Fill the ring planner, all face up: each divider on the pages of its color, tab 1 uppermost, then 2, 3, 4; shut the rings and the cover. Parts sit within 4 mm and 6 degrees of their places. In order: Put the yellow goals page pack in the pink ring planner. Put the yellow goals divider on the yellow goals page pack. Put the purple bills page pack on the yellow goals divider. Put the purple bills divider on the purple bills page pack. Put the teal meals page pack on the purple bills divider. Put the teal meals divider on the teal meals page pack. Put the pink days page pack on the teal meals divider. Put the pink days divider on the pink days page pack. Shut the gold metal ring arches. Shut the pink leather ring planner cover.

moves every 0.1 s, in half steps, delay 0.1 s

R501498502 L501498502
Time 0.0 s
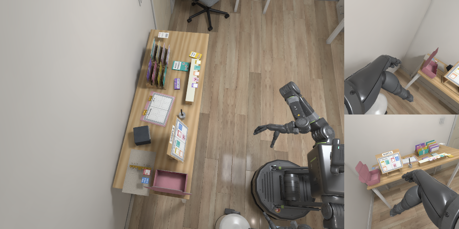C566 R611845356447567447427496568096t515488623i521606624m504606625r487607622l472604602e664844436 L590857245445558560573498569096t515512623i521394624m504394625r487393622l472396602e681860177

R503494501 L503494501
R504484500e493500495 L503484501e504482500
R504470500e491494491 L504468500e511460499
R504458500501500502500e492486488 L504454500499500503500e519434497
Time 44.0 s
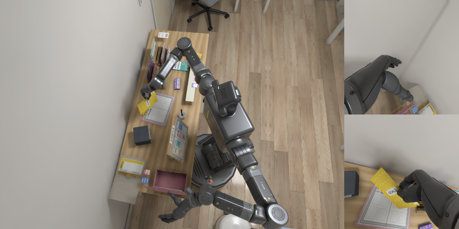C566 R430874443505598479413515548000t516543623i520554625m506551624r488548621l473549609e499813506 L470810264424558530535498594096t515512623i521394624m504394625r487393622l472396602e590790250

R458514387477530485500e390490431
R458514387477530485500e399488425
R460512386477530485500
R461512385478530486500
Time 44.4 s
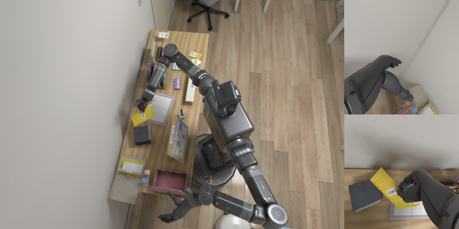C566 R422877420510592462427532560000t516543623i520554625m506551624r488549621l473549609e477811493 L470810264424558530535498594096t515512623i521394624m504394625r487393622l472396602e590790250

R464510386478530486500
R466512385478530486500
R467516387476530487500
R468522389474528488500e452518416
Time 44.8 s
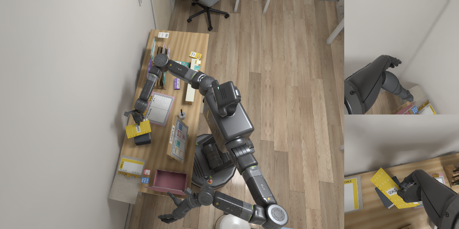C566 R415879397509585447444548567000t516543623i520554625m506551624r488549621l473549609e462813476 L470810264424558530535498594096t515512623i521394624m504394625r487393622l472396602e590790250

R470532390474528488500
R471540392474528488500
R474550397472528489500t501533481i499476488m499490494r500499500
R475558399471528490500
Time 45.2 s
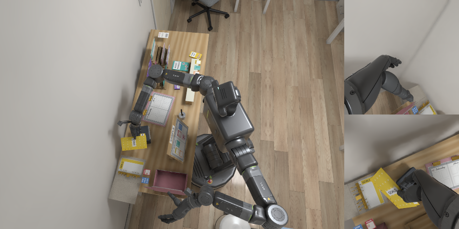C566 R409886374505574432462564567000t516543623i520554625m506551624r488549621l473549609e454818459 L470810264424558530535498594096t515512623i521394624m504394625r487393622l472396602e590790250

R477566404471526492500
R477570409472526494500i498477488m501491496r500498499e494558425
R480568418475524494500e500552431
R483564433477520494500
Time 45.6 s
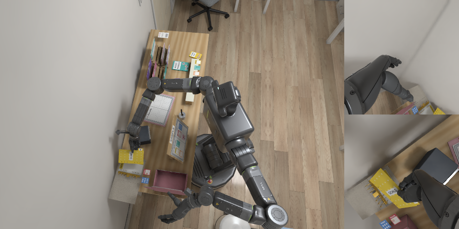C566 R404899354496560420478578559000t515543623i521554625m503551624r487549621l473549609e451829444 L470810264424558530535498594096t515512623i521394624m504394625r487393622l472396602e590790250

R490556452482514495500
R492544470488510499500
R496522487496506500500
hold
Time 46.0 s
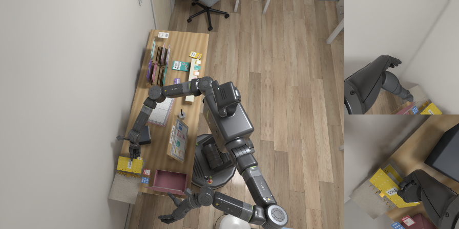C566 R402909344490551415486584552000t516543623i522554625m502551624r487550621l473549609e453838434 L470810264424558530535497594096t515512623i521394624m504394625r487393622l472396602e590790250

R501498502t501533482i497478489m502491495
hold
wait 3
R501496506
hold
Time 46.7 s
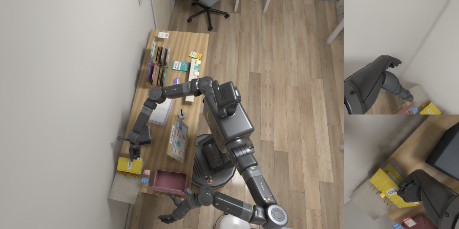C566 R402909344490551415486584552000t515543624i521554625m503551624r487550621l473549609e453839433 L470810264424558530535498594096t515512623i521394624m504394625r487393622l472396602e590790250

hold
hold
Rt500533482i498477488m502490494
hold
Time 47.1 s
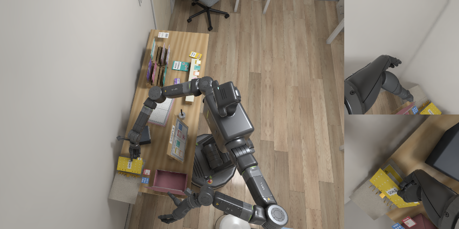C566 R402909344490551415486584552000t515543624i521554625m503551624r487550621l473549609e453839433 L470810264424558530535498594096t515512623i521394624m504394625r487393622l472396602e590790250

R501500502497502499500
R502502504496502497500
R502502504497504495500
R502502504497504495500
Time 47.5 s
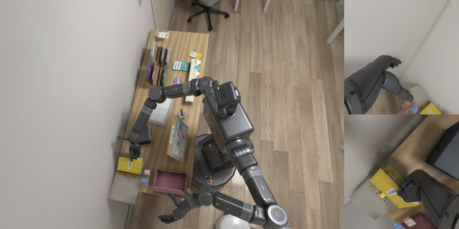C566 R402910344489550414487585551000t515543624i520554625m503551624r487549621l473549609e453839433 L470810264424558530535498594096t515512623i521394624m504394625r487393622l472396602e590790250

R501504502497504495500
R502510504
R501512502
R501516502
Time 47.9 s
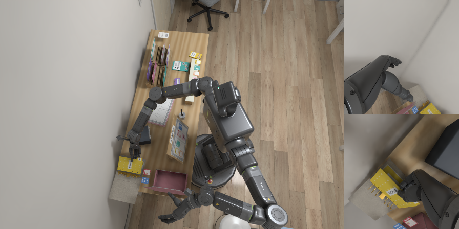C566 R402911345489550414491586551000t515543624i520554625m503551624r487549621l473549609e453840433 L470810264424558530535498594096t515512623i521394624m504394625r487393622l472396602e590790250

R501518502
R502522504
R502518504
hold
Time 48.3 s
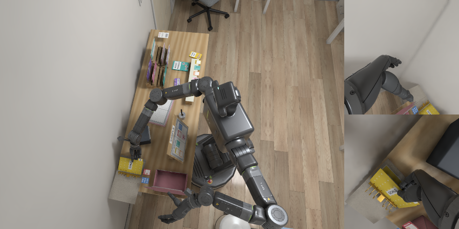C566 R402915344489550414491586551000t515543624i520554625m503551624r487549621l473549609e454843431 L470810264424558530535497594096t515512623i521394624m504394625r487393622l472396602e590790250

R501502502
hold
Rt499532482i499476488r501499500
Rt499525487i499482491m502492495r500499500
Rt499509497i500494498m501497499r500499500
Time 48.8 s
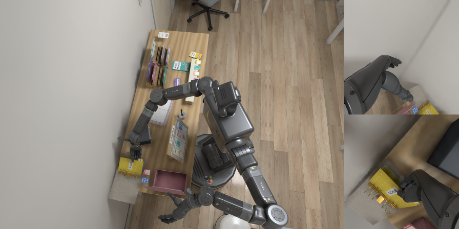C566 R402916344489550414491586551000t515543624i520554625m503551624r487550622l473549609e455844431 L470810264424558530535498594096t515512623i521394624m504394625r487393622l472396602e590790250

Rt500499500i499501500m499500500r500500499l500501500
Ri498502500m499501500r500501500l500502500
Rt499499500i499502500m499502500r500503500l500503500
Rt499499500i499502500m500503500r500503500l500503500
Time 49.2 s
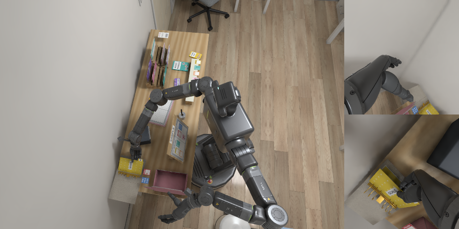C566 R402916344489550414491586551000t515540624i521556626m503553624r487550621l473550609e455844431 L470810264424558530535498594096t515512623i521394624m504394625r487393622l472396602e590790250

Rt499494500i500505500m500506500r500508500l500505500
Rt500490500i500508500m500509501r500508499l499513500
Rt500492500i501507500m501507501r500509500
Rr500506500l499509500
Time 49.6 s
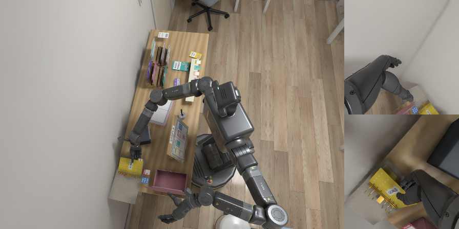C566 R402916344489550414491586551013t515533624i520562626m503560625r487559621l473560609e455844431 L470810264424558530535498594096t515512623i521394624m504394625r487393622l472396602e590790250

Rm501502500r500504501l500504500
hold
hold
R501498502506504495500
R502498499515508490500
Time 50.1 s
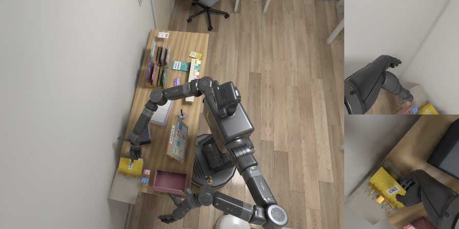C566 R402916344489550414491586551019t515531624i521565626m504563625r487564622l473566609e455843431 L470810264424558530535498594096t515512623i521394624m504394625r487393622l472396602e590790250

R500500496524514486500
R500502496530516483500
R500502496531516482500
R501502497531516482500i500499500
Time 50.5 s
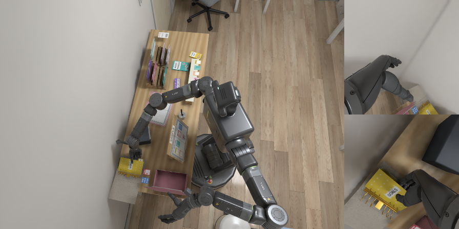C566 R402917344487565425505576565019t515531624i521565626m504564625r487564622l473566609e454841422 L470810264424558530535498594096t515512623i521394624m504394625r487393622l472396602e590790250

R503500510525512488500i500498500
R507498523516508492500
R508488534509504496500
R509472536e484476544
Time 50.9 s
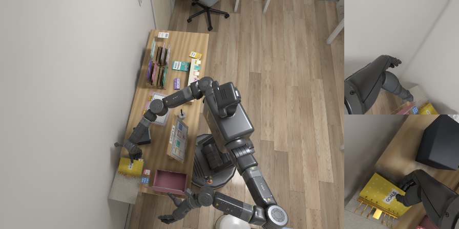C566 R402918346488576436515565575018t515530624i521563626m504564625r487564622l473566609e456839411 L470810263424558530535497594096t515512623i521394624m504394625r487393622l472396602e590790250

R511446530501496502500e476458556
R515424531502490504500e475448563
R526408539504480505500e479444575
R535402554507470505500
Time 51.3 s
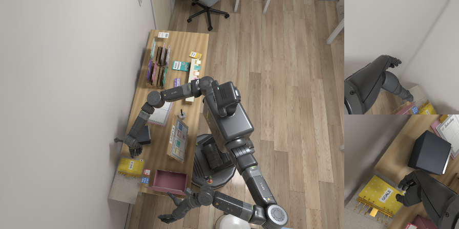C566 R405907352489577437512564576018t515530624i521563626m504564625r487564622l473566609e452833421 L470810264424558530535498594096t515512623i521394624m504394625r487393622l472396602e590790250

R540410572511464508500
R544418585512460510500
R543432597512460510500
R541444602512460510500
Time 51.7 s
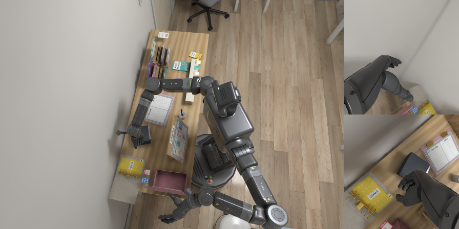C566 R413891366499581441489558581018t515530624i521563626m504564625r487564622l473566609e450822440 L470810264424558530535498594096t515512623i521394624m504394625r487393622l472396602e590790250

R536458609512462512500e526462603
R534468615514464511500
R531478618514468511500
R530484619514470511500
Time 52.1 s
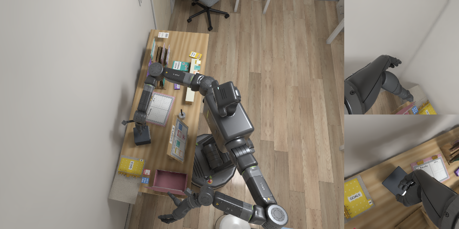C566 R420883388506586449465549580018t515530624i521563626m504564625r487564622l473566609e454814461 L470810264424558530535497594096t515512623i521394624m504394625r487393622l472396602e590790250

R526492621512472512500
R524494622512472512500e567490596
R523494620512474512500
R523492620513474514500
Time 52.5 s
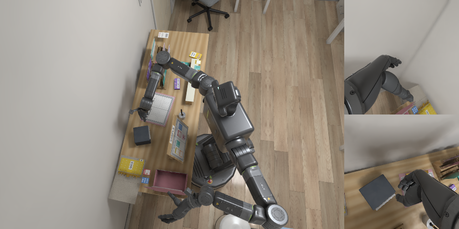C566 R424882412507590458446539575018t515530624i521563626m504564625r487564622l473566609e465812480 L470810264424558530535498594096t515512623i521394624m504394625r487393622l472396602e590790250

R524492622512474512500
R524488622512472512500
R525482619512472512500
R526476616512472512500
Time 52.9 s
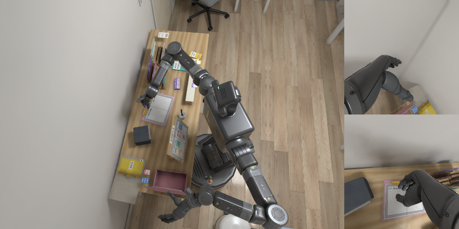C566 R429880436506594467430528566018t515530624i521563626m504564625r487564622l473566609e483812498 L470810264424558530535498594096t515512623i521394624m504394625r487393622l472396602e590790250

R528472616512472512500
R530472615512472510500e633514544
R531472614512472510500e636516536
R531472614512474510500e629520522
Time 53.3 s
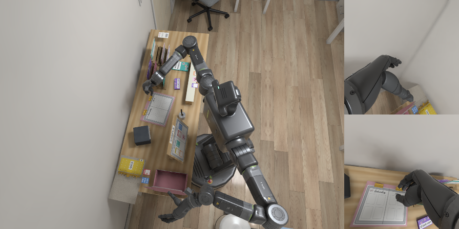C566 R434875459504597475417517553018t515530624i521563626m504564625r487564622l473566609e508814509 L470810264424558530535498594096t515512623i521394624m504394625r487393622l472396602e590790250

R534474615512474510500
R534480615512476510500
R534486615512478510500
R532492616512480510500e593506490
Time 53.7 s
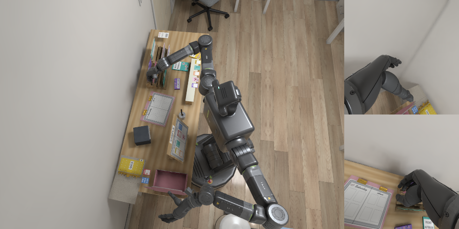C566 R441871482501599483409508540018t515530624i521563626m504564625r487564622l473566609e532817513 L470810264424558530535498594096t515512623i521394624m504394625r487393622l472396602e590790250

R534498615512482510500e582508486
R535506617513482509500e571506485
R534512615513484509500e562504485
R534518615513486509500e547510486
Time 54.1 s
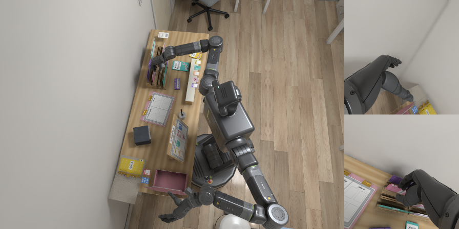C566 R447871505496599490404499528018t515530624i521563626m504564625r487564622l473566609e549818511 L470810264424558530535498594096t515512623i521394624m504394625r487393622l472396602e590790250

R534522615512490507500e540514487
R533526613512490507500e526520489
R532530611512492507500e520526490
R531530605512492510500e513532491
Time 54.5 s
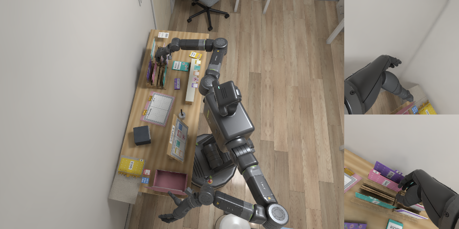C566 R453875528491600497403491521018t515530624i521563626m504564625r487564622l473566609e556820508 L470810264424558530535498594096t515512623i521394624m504394625r487393622l472396602e590790250

R522520567e508526494
R509508527e503514496
hold
hold
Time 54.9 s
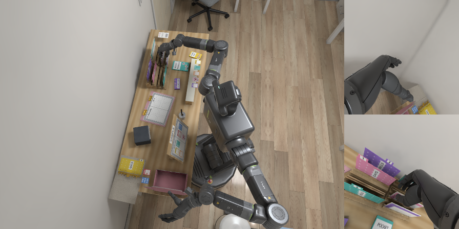C566 R457879540487599501403487518018t515530624i521563626m504564625r487564622l473566609e558825507 L470810265424558530535498594096t515512623i521394624m504394625r487393622l472396602e590790250

R498498496502500499500
R505506520504498500500
R517520563507496505500
R529536595510494506500
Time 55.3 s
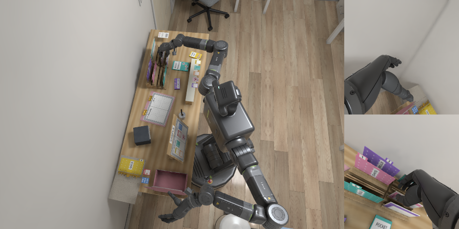C566 R458880542487599503402487517018t515530624i521563626m504564625r487564622l473566609e557825507 L470810264424558530535498594096t515512623i521394624m504394625r487393622l472396602e590789250

R533544608511494508500
R526544594510496506500
R520540573507496505500
R512528543506498504500
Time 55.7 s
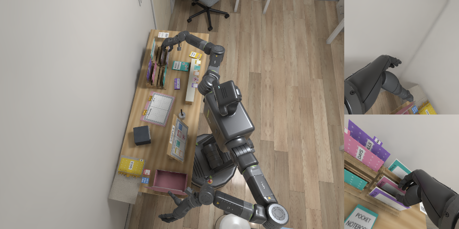C566 R463889562481598507403481513018t515530624i521563626m504564625r487564622l473566609e553835506 L470810265424558530535498594096t515512623i521394624m504394625r487393622l472396602e590789250

R506512517
hold
hold
R499498498
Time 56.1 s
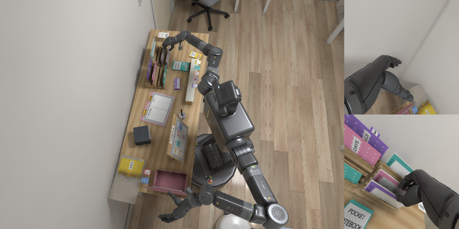C566 R464891566480598509403479512018t515530624i521563626m504564625r487564622l473566609e549839506 L470810264424558530535498594096t515512623i521394624m504394625r487393622l472396602e590789250

R497500499
R497512499
R499524498501500502500
R499532498
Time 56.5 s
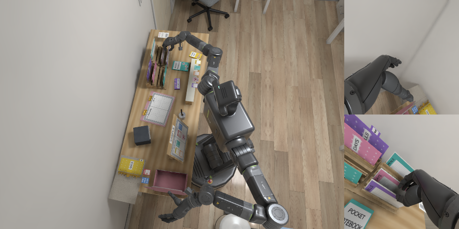C566 R464893566480598509403479512018t515530624i521563626m504564625r487564622l473566609e549840506 L470810264424558530535498594096t515512623i521394624m504394625r487393622l472396602e590789250

R499534498
R499532498
R499528498t500502500i500496500m500497500r500497500l500498500
R498518496t500504500i500494500m500495500r500495500l500495500
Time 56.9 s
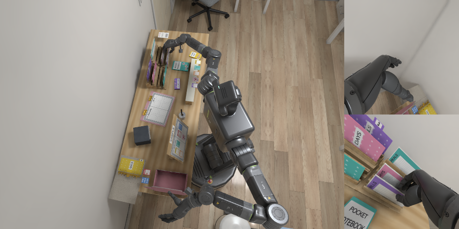C566 R464901567479597509403478512017t515531624i521562626m504563625r487563622l473566609e547845504 L470810264424558530535498594096t515512623i521394624m504394625r487393622l472396602e590789250

Rt500504500i500494500r500495500
R501500497t500504500i500493500m500495500r500494500l500495500
Rt500504500i500494500m500495500r500495500l500495500
R499498498t500504500i500494499m500495500r500494500l500495500
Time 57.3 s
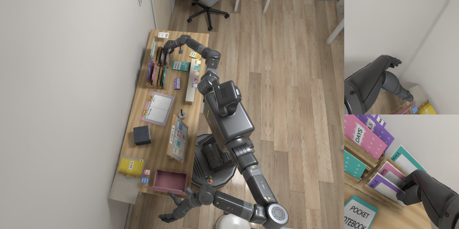C566 R464902567479597510403478512006t515535624i521555626m504557625r487557622l473560609e546845504 L470810264424558530535498594096t515512623i521394624m504394625r487393622l472396602e590789250

Rt500504500m500495500r500495500l500495500
Rt500501500m500498500r500496500l500495500
R499494498t502515495i499491497m500497498r501495499l500493500
R499474498t504529486i498484493m501494496r501495498
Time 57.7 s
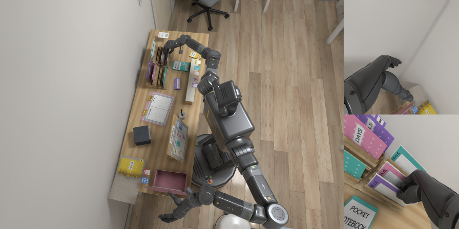C566 R464902566479597510403478512001t515536625i521552626m504553625r487552622l473554609e546845504 L470810264424558530535498594096t515512623i521394624m504394625r487393622l472396602e590789250

R499450498t506538478i498479489m501491494r501493497
R498434496t505537479m501492495
R498438496i498478489m500491496
R498460496i498475487
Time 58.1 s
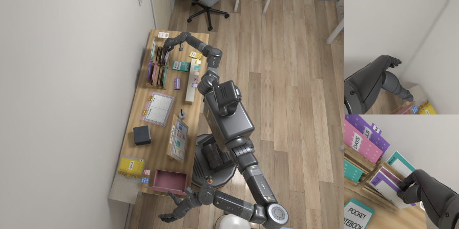C566 R464893567479597510403478512000t516541623i521553626m505551624r487549621l473549609e549841505 L470810264424558530535498594096t515512623i521394624m504394625r487393622l472396602e590789250

hold
hold
hold
hold
hold
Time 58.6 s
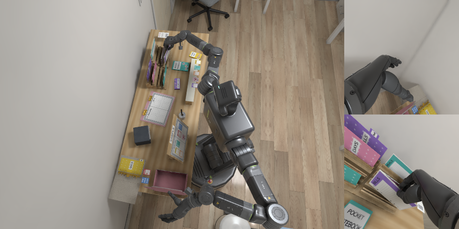C566 R464890566479597510403478512000t516540623i521553626m504551624r487549621l473549609e550839506 L470810264424558530535498594096t515512623i521394624m504394625r487393622l472396602e590789250

R497498495
hold
hold
hold
R490482476499502498500t503535481i498474487
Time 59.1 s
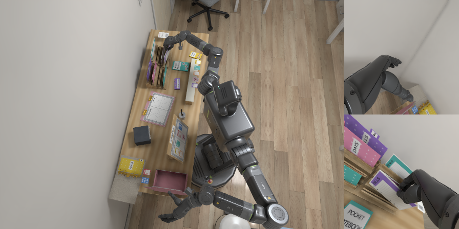C566 R464890566479597510403478512000t516540623i521553626m504551624r487549621l473549609e550839506 L470810264424558530535498594096t515512623i521394624m504394625r487393622l472396602e590789250

R482468453496502495500
R469454424491504495500
R463454407488506493500
R459454393485508492500
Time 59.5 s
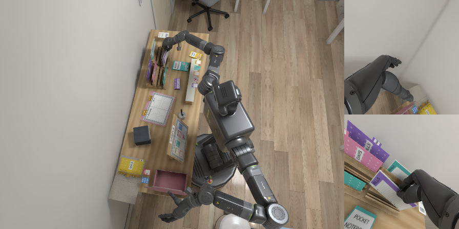C566 R461885559481598507403481514000t516540624i520552626m504551624r487549621l473549609e554834506 L470810265424558530535498594096t515512623i521394624m504394625r487393622l472396602e590789250

R455458391485508492500
R456460392485508492500
R456462392485508492500t502535480m501493496
R458464391483510493500e480464510
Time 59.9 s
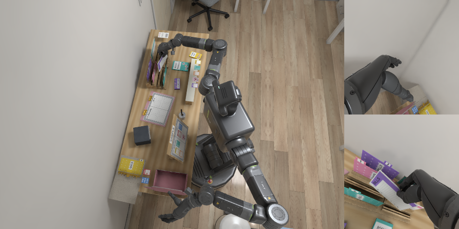C566 R454877538487599499403488520000t516540624i520552626m504551624r487549621l473549609e555822508 L470810264424558530535498594096t515512623i521394624m504394625r487393622l472396602e590789250

R457466390483510493500e478476509
R457468390482510491500e465484510
R456470388484510490500e457484512
R459474389484512490500e450488511
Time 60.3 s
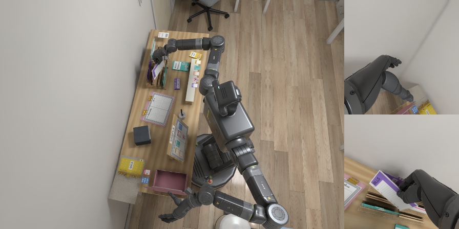C566 R446871516492599489404496527000t516540623i520552626m505551624r487549621l473549609e551816510 L470810264424558530535498594096t515512623i521394624m504394625r487393622l472396602e590789250

R459480389482514491500e445492511
R460484386481514489500e436496509
R461490388481516489500
R461496385480518487500
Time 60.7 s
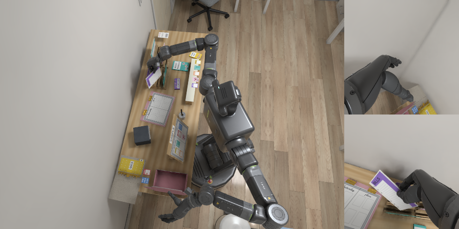C566 R439867494498598478407506535000t516540623i520552626m505551624r487549621l473549609e540814512 L470810264424558530535498594096t515512623i521394624m504394625r487393622l472396602e590790250

R461504385479520488500
R464510386479520488500
R466514385480522487500t501534480i498474486
R469516386480524487500
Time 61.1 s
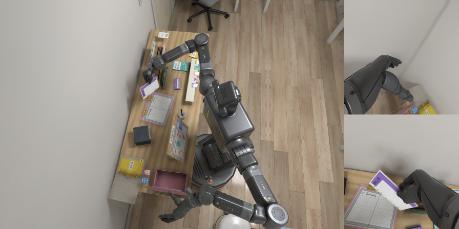C566 R432867471502594465413518545000t516540623i520552626m505551624r487549621l473549609e524813512 L470810264424558530535498594096t515512623i521394624m504394625r487393622l472396602e590790250

R468518384480526487500
R470518383480526487500
R468514384481526489500
R469508386482524491500
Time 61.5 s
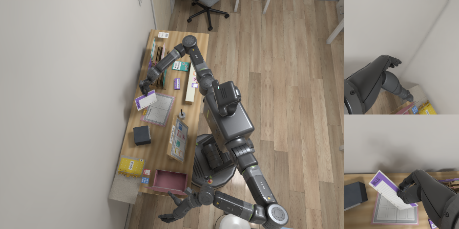C566 R427871448503588453423532556000t516540623i521552626m505551624r487549621l473549609e504813508 L470810264424558530535498594096t515512623i521394624m504394625r487393622l472396602e590790250

R470506383483524493500
R470506383483522493500e405498447
R470508383483522493500e407496438
R469510386482522491500
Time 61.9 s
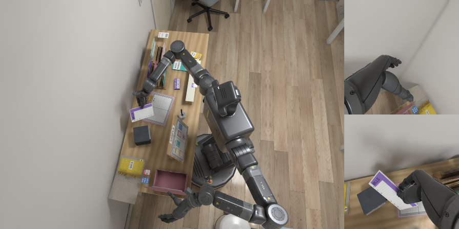C566 R421872425500582443435543563000t516540623i521552626m505551624r487549621l473549609e485813499 L470810264424558530535498594096t515512623i521394624m504394625r487393622l472396602e590790250

R470516385484522490500t501535481m500494497
R471520387484522490500
R472526389484522490500
R473534391483522488500e435518414
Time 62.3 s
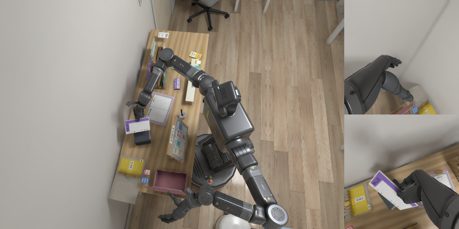C566 R415875403496576435448554566000t516540623i521552626m505551624r487549621l473549609e469814485 L470810264424558530535498594096t515512623i521394624m504394625r487393622l472396602e590790250

R474538392482520486500e443522412
R475544394482520486500e451528410
R475550394482520486500e459534411
R475556399482522486500
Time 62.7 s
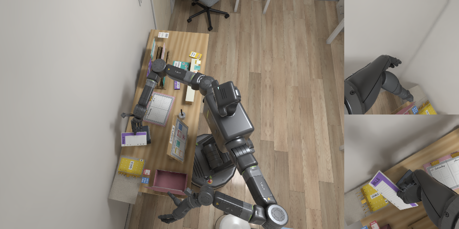C566 R410882381493568427462566565000t516540624i521552626m505551624r487549621l473549609e458819467 L470810264424558530535498594096t515512623i521394624m504394625r487393622l472396602e590789250

R477562402481520485500
R477562404481520485500
R480568410482518486500
R483566419483516488500
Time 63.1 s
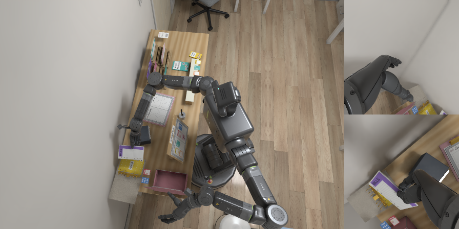C566 R405894360489560421479576561000t516540624i521552626m505551624r487549621l473549609e452828449 L470810264424558530535498594096t515512623i521394624m504394625r487393622l472396602e590790250

R485562434486514489500
R489552454489510492500e504530440
R493542472493508495500e505524455
R497524490
